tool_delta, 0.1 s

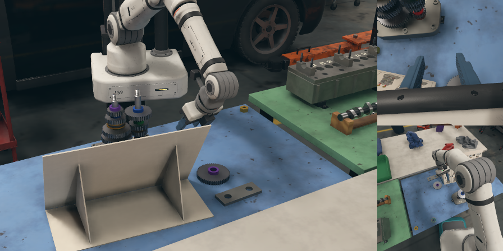R 10 737 1343, -38 79 48, 79 1 61, 48. Base. Camera 902, 1 48 88, 100 -2 0

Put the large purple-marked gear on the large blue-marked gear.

R444528494500493500500 B500500500
